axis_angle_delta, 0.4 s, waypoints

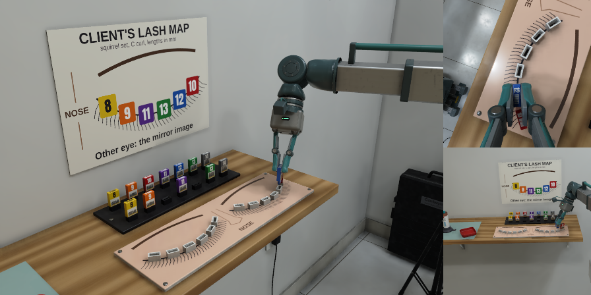R 702 324 66, -18 45 -88, 92 38 0, 8. Camera 215 1049 461, 63 -68 -37, -73 -68 -1

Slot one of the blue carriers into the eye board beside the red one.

position: 0.0 0.0 -1.4; rotation: -0.15 0.98 -0.14 0.3; gripper: 0.0
